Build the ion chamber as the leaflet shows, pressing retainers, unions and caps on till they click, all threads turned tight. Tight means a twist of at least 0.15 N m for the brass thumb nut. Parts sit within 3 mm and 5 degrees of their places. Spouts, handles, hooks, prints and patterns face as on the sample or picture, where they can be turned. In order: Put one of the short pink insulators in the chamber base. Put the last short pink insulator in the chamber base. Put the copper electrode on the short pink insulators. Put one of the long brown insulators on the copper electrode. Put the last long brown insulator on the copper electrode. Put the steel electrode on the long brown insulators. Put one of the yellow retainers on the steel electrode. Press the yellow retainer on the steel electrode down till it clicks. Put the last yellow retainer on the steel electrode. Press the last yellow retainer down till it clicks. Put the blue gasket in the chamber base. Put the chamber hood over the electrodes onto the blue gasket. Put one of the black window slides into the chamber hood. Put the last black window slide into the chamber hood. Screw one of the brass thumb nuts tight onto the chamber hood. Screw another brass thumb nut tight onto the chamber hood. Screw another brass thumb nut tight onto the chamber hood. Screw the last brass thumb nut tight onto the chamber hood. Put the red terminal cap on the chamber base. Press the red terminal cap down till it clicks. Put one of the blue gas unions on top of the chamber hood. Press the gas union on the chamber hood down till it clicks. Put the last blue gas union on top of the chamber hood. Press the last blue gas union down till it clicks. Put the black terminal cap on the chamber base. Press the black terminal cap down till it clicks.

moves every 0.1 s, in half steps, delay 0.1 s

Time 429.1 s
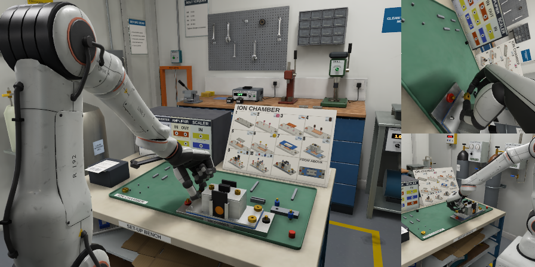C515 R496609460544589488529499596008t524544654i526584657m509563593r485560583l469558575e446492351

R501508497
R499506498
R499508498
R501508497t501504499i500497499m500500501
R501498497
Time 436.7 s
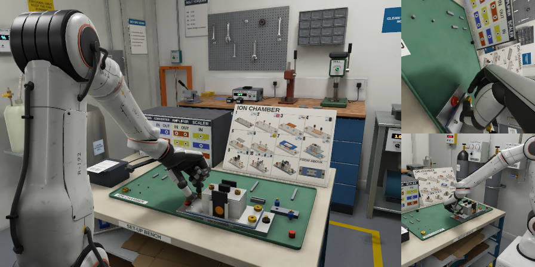C515 R492611461551584481529504596011t524543655i525589656m509562605r486557594l470556584e445494357

R552500474t500501500
R551502498t499499500
R525500524
R481498534
R449498523
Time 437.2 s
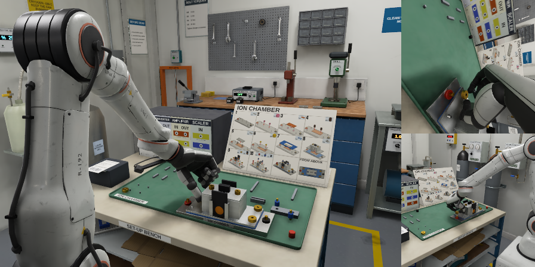C515 R500611461551584481529504596012t524543655i525589657m509562605r486557594l469556585e447494356

R450498495t503504499
R475498471t504506499
R521500461
R552498474t500501500
R553500498t499499500
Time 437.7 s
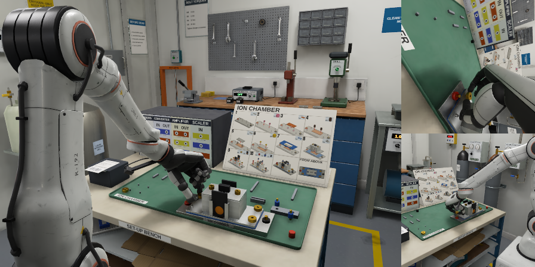C515 R495611458552584482528504596012t525545655i524594658m509562605r486557594l470556585e445493354

R527500523
R481498534t500499500
R449498523
R448498495t503504499
R474498469t504506498
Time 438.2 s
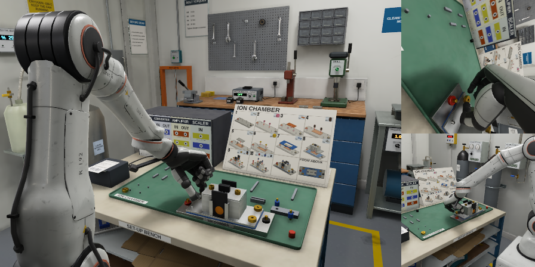C515 R494611462551584481529504596014t523540656i525589657m509562605r486557594l470556585e446494358

R521500461
R552500474t500500499
R551502498t499499500
R525500524
R481498534
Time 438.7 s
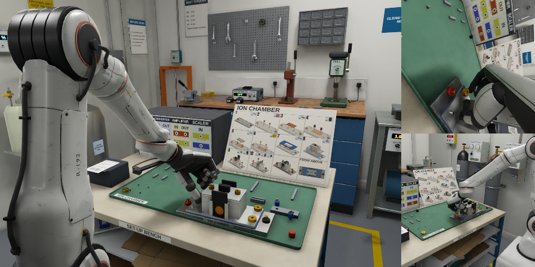C515 R500611459551584481529504596010t524544654i525590657m509562605r486557594l470556585e446493355

R449498523
R450498495t503504499
R475498471t504506499
R521498461t501502500
R549498473
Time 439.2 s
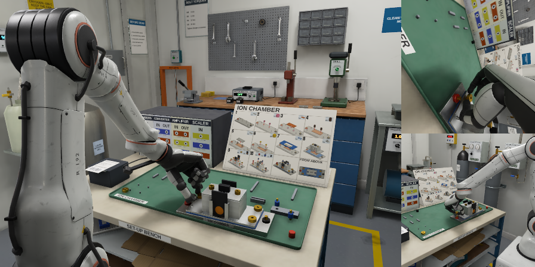C515 R492611459551584482528504596011t525544655i525591657m509562605r486557594l470556585e445493356

R534500493
R496500512
R485498517i501496499
hold
Ri500499500
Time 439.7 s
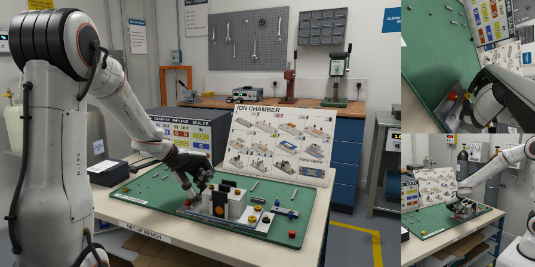C515 R496611460551584481529504596010t525544655i525589657m509562605r486557594l470556585e446493356

hold
Ri500501500
hold
R504500498
R519500503
R528498510
R493498516
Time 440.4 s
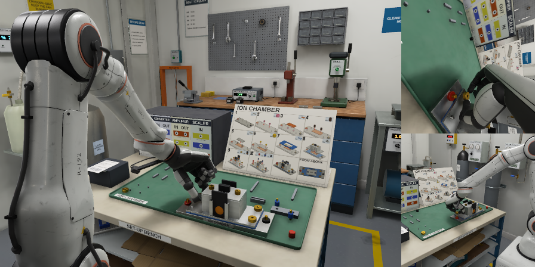C515 R499611460551584481529504596011t524543655i525589657m509562605r486557594l470556585e446494357

R454498515t500502499
R450498495t502504498
R477498471t503506498
R521500461t501502500
R552500474
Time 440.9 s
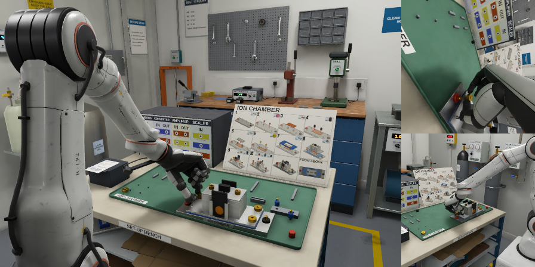C515 R492611459551584482528503596011t525545654i525592657m509562605r486557594l470556585e445493355

R552502500498502501500t500499500
R523502525i500494498
R480498534i500498499
R449498523
R450496495
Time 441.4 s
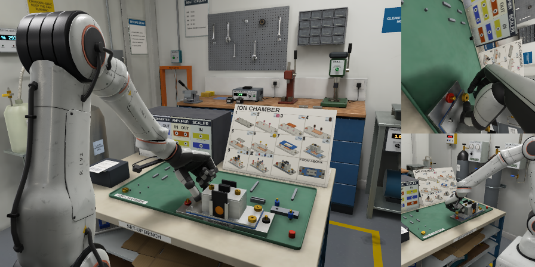C515 R497611462551584480529505595015t522539656i525589656m509562605r486557594l470556585e447494358

R475498471t503506498i500501500
R519500462
R552500474t500501500
R551502498i500496500
R527500523i500494499
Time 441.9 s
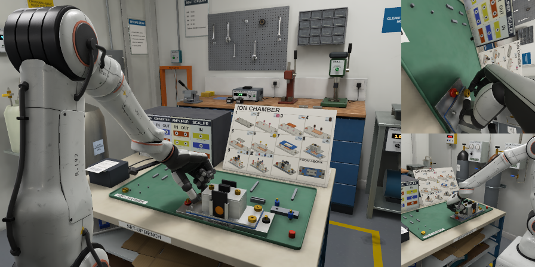C515 R498611457551584481529504596011t525545654i525592657m509562605r486557594l470556585e446493354

R481498534t500499501i500498500
R449498523t500499500
R448498495
R475498471t503506498
R521498463t501502500
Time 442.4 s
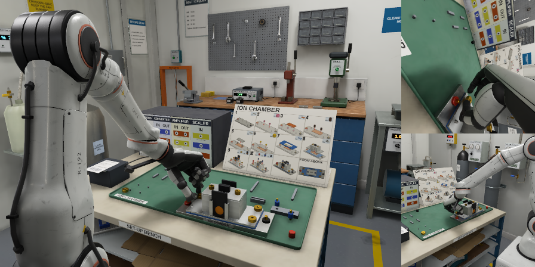C515 R492611461551584481529504596011t524543655i525589657m509562605r486557594l470556585e445494357

R551498472
R553502498t500499500
R527502523i500495498
R480498534
R447498524i500500499
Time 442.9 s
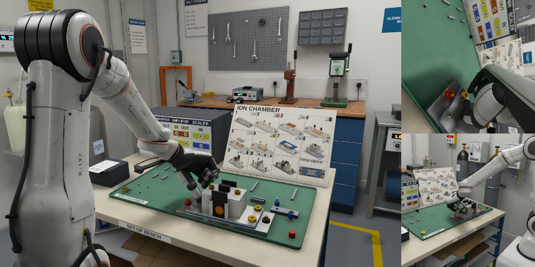C515 R500611461551584480529505595012t524542655i525589656m509562605r486557594l470556585e447494357

R450498495t502504499i500501500
R476498469t503506498
R521498461t501502500i500500501
R552498474
R554502499t499500500i500495499
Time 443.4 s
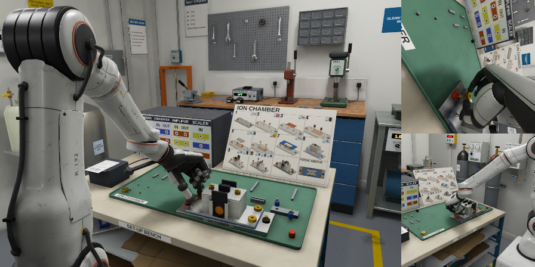C515 R495611458552584481528504596012t525544655i525594658m509562605r486557594l470556585e445493354

R527502523i500494498
R481498534i500498499
R447496524
R450498495t503503499i500501500
R477498471t504505498
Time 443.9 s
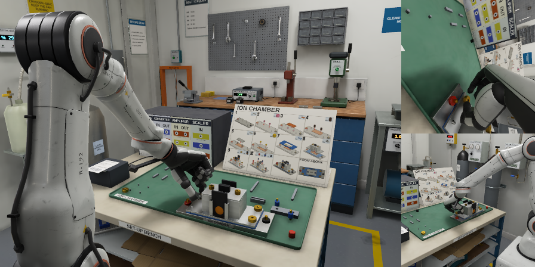C515 R494611462551584481529504596013t522541656i525589656m509562605r486557594l470556585e446494358

R521500461t502502499
R552498474t501500500
R551500498t500500501i500495499
R525500524
R480500534t499500500
